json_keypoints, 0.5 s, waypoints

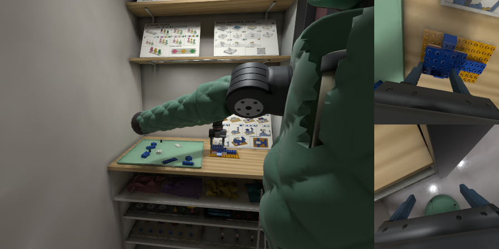R 423 -61 25, 34 0 -94, 0 -100 0, 110. L 664 430 52, 0 0 -100, 16 -99 0, 62. Base. Camera -505 241 472, 92 31 -22, 32 -95 0
{"right": {"points": [382.0, -60.6, 137.4, 423.1, 4.2, 24.5, 423.0, -125.8, 24.7]}, "left": {"points": [664.3, 430.2, 171.9, 670.5, 389.0, 52.1, 657.2, 470.4, 51.8]}, "base": [0.0, 0.0, 0.000]}

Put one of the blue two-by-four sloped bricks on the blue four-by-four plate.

{"right": {"points": [383.1, -60.9, 137.7, 423.1, 4.2, 24.6, 422.9, -125.8, 24.4]}, "left": {"points": [663.3, 430.5, 176.7, 671.6, 381.0, 56.7, 655.4, 480.2, 56.7]}, "base": [0.3, -0.7, 0.000]}
